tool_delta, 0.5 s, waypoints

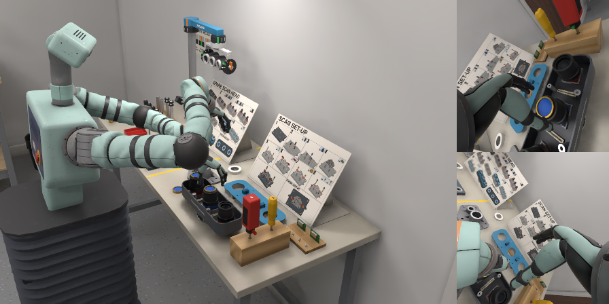R -37 606 1320, 0 100 0, 70 0 71, 81, tips 13 -10 103, 18 89 104, 3 90 105. L -53 800 1325, -2 100 2, -100 -2 0, 71, tips 13 2 105, 18 -81 106, 3 -82 105. Base. Camera 1746, 1 46 89, 100 -1 0

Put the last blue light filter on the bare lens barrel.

R501501500500500500500t500500500i500500500m500500500 L350589467501501483500t500501500i500500500m500500500 B500500500
